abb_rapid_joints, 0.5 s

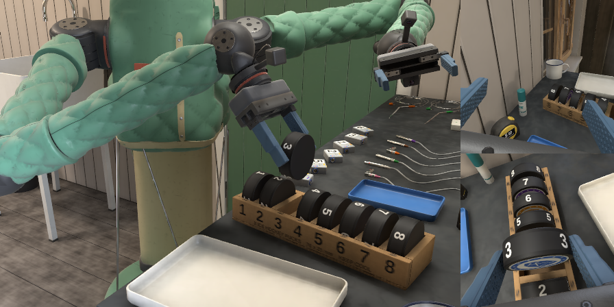R joints 71 8 -62 104 -132 84 35, 746 265 140, 48 48 -73, 72 -69 2, 72. L joints 63 110 -64 137 4 -19 -101, 604 521 232, 98 -18 -11, -20 -95 -25, 110. Torso joints 533. Camera 1459 123 397, -94 5 -34, 5 100 0
T_ROB_R: MoveAbsJ [70.6,7.9,-61.9,104.1,-132.2,84.2,35.3], vmax, fine, tool0;
T_ROB_R: g_MoveTo 71.7;
T_ROB_L: MoveAbsJ [62.5,109.9,-64.5,137.5,3.7,-19.0,-101.0], vmax, fine, tool0;
T_ROB_L: g_MoveTo 110.0;
Set_torso [533.1];

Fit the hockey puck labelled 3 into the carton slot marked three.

T_ROB_R: MoveAbsJ [67.9,8.3,-63.6,104.8,-134.8,82.4,36.9], vmax, fine, tool0;
T_ROB_R: g_MoveTo 62.1;
